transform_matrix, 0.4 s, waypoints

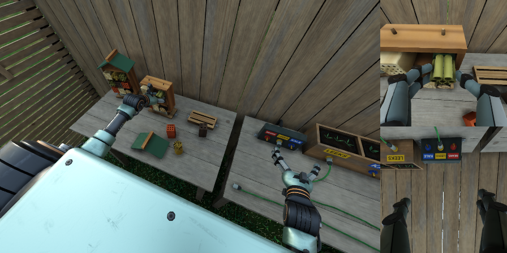R 479 -265 297, 96 -8 -28, 6 100 -7, 126, tips 0 -75 146, 12 74 147, -12 74 147. L 621 451 226, 80 5 -60, 2 -100 -5, 42, tips 0 30 145, 12 -30 147, -12 -29 146. Base. Camera 118 30 841, 52 22 -83, 40 -92 0
right matrix: -0.281 0.061 0.958 0.479 -0.050 0.996 -0.078 -0.265 -0.958 -0.070 -0.277 0.297; gripper: 0.126; thumb: 0.000 -0.075 0.146; index: 0.012 0.074 0.147; middle: -0.012 0.074 0.147
left matrix: 0.599 0.021 0.800 0.621 -0.028 -0.999 0.047 0.451 0.800 -0.050 -0.598 0.226; gripper: 0.042; thumb: 0.000 0.030 0.145; index: 0.012 -0.030 0.147; middle: -0.012 -0.029 0.146
base: 0.000 0.000 0.000

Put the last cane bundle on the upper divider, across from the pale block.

right matrix: -0.280 0.061 0.958 0.478 -0.050 0.996 -0.078 -0.265 -0.959 -0.070 -0.276 0.297
left matrix: 0.598 0.022 0.801 0.642 -0.027 -0.998 0.048 0.451 0.801 -0.050 -0.597 0.226; gripper: 0.027; thumb: 0.000 0.006 0.137; index: 0.012 -0.010 0.142; middle: -0.012 -0.011 0.141
